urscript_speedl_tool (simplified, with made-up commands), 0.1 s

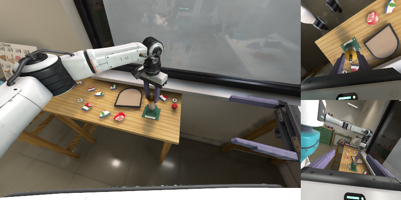R 258 262 158, -94 7 32, 30 -19 93, 128. L 7 404 364, 0 100 0, -81 0 59, 47. Base. Camera 1327, 0 75 66, 100 0 0

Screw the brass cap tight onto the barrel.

right: speedl(in_tool([0.000, 0.000, 0.000, 0.00, 0.00, 0.00]), a=5)
right: rq_move(0)
left: speedl(in_tool([0.000, 0.000, 0.000, 0.00, 0.00, 0.00]), a=5)
left: rq_move(142)
set_base([0.000, 0.000, 0.00])
